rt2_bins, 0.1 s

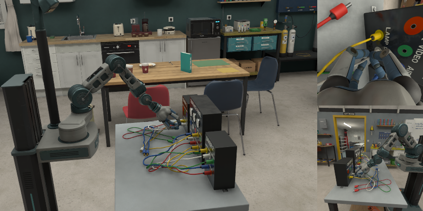R 647 265 63, 76 -5 -65, 42 -73 54, 7, tips 0 -15 158, 7 0 156, 0 11 155, -25 0 157. Base. Camera 346 -1525 862, 10 93 -35, 99 -11 -3

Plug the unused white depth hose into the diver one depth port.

0 126 128 128 129 129 133 244 128 129 128 128 128 128 128 128 128 128 128 128 128 128 128
